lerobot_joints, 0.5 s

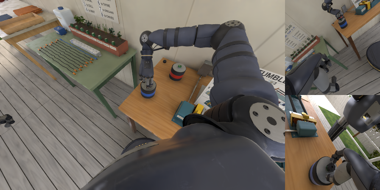R joints 95 48 -106 95 127 -90 -113, 427 -220 959, -1 1 -100, -91 42 1, 41, tips 16 19 124, 23 75 125, 6 75 126, -10 40 66, -21 39 59. L joints 77 98 -73 112 121 -67 -51, 390 401 1041, 0 0 -100, -50 86 0, 21, tips 17 -22 106, 17 -73 107, 6 -43 74, -10 -40 66, -22 -39 59. Torso joints 710. Base. Camera 112 -29 1406, 47 -22 -85, -43 -90 0
{"right_j1.pos": 94.6, "right_j2.pos": 47.7, "right_j3.pos": -106.4, "right_j4.pos": 94.6, "right_j5.pos": 127.4, "right_j6.pos": -90.5, "right_j7.pos": -113.4, "right_grip.pos": 43, "right_thumb_x.pos": 15.5, "right_thumb_y.pos": 19.0, "right_thumb_z.pos": 124.3, "right_index_x.pos": 23.3, "right_index_y.pos": 74.8, "right_index_z.pos": 125.0, "right_middle_x.pos": 6.3, "right_middle_y.pos": 74.8, "right_middle_z.pos": 125.6, "right_ring_x.pos": -10.2, "right_ring_y.pos": 40.0, "right_ring_z.pos": 65.9, "right_little_x.pos": -21.0, "right_little_y.pos": 38.8, "right_little_z.pos": 59.4, "left_j1.pos": 76.5, "left_j2.pos": 98.2, "left_j3.pos": -73.3, "left_j4.pos": 111.8, "left_j5.pos": 120.8, "left_j6.pos": -67.2, "left_j7.pos": -51.0, "left_grip.pos": 22, "left_thumb_x.pos": 16.9, "left_thumb_y.pos": -21.5, "left_thumb_z.pos": 106.1, "left_index_x.pos": 17.0, "left_index_y.pos": -72.7, "left_index_z.pos": 107.2, "left_middle_x.pos": 6.5, "left_middle_y.pos": -43.3, "left_middle_z.pos": 74.4, "left_ring_x.pos": -9.8, "left_ring_y.pos": -40.2, "left_ring_z.pos": 65.9, "left_little_x.pos": -21.5, "left_little_y.pos": -38.7, "left_little_z.pos": 59.1, "t1.pos": 709.5, "forward.pos": 0.0, "left.pos": 0.0, "turn_left.pos": 0.0}

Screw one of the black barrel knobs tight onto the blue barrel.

{"right_j1.pos": 95.7, "right_j2.pos": 44.3, "right_j3.pos": -108.2, "right_j4.pos": 93.6, "right_j5.pos": 125.6, "right_j6.pos": -94.3, "right_j7.pos": -120.6, "right_grip.pos": 43, "right_thumb_x.pos": 15.4, "right_thumb_y.pos": 19.0, "right_thumb_z.pos": 124.3, "right_index_x.pos": 23.3, "right_index_y.pos": 75.0, "right_index_z.pos": 125.0, "right_middle_x.pos": 6.3, "right_middle_y.pos": 74.9, "right_middle_z.pos": 125.6, "right_ring_x.pos": -10.2, "right_ring_y.pos": 39.9, "right_ring_z.pos": 65.8, "right_little_x.pos": -20.6, "right_little_y.pos": 38.9, "right_little_z.pos": 59.5, "left_j1.pos": 76.3, "left_j2.pos": 98.1, "left_j3.pos": -73.6, "left_j4.pos": 111.6, "left_j5.pos": 120.9, "left_j6.pos": -67.0, "left_j7.pos": -51.3, "left_grip.pos": 22, "left_thumb_x.pos": 16.3, "left_thumb_y.pos": -20.9, "left_thumb_z.pos": 106.4, "left_index_x.pos": 17.2, "left_index_y.pos": -73.4, "left_index_z.pos": 107.6, "left_middle_x.pos": 6.5, "left_middle_y.pos": -43.3, "left_middle_z.pos": 74.5, "left_ring_x.pos": -9.8, "left_ring_y.pos": -40.2, "left_ring_z.pos": 65.8, "left_little_x.pos": -21.3, "left_little_y.pos": -38.8, "left_little_z.pos": 59.1, "t1.pos": 711.1, "forward.pos": 0.1, "left.pos": 0.0, "turn_left.pos": 0.0}
